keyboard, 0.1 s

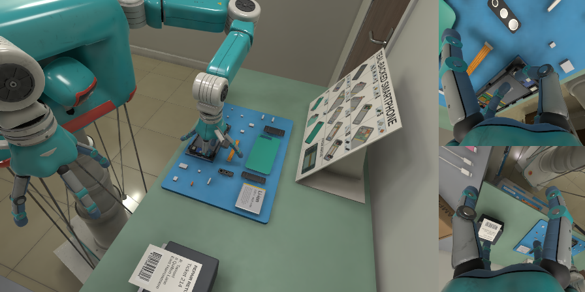R -230 368 256, 0 100 0, 59 0 81, 126, tips 0 -73 123, 72 0 123, 0 72 123, -72 0 123. L 10 553 544, 4 100 6, -34 8 -94, 15, tips 0 15 113, 91 0 113, 0 -13 111, -92 0 113. Camera 592, 4 70 71, 100 -6 0

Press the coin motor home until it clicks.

L> d2 w6 i3 l2 x1
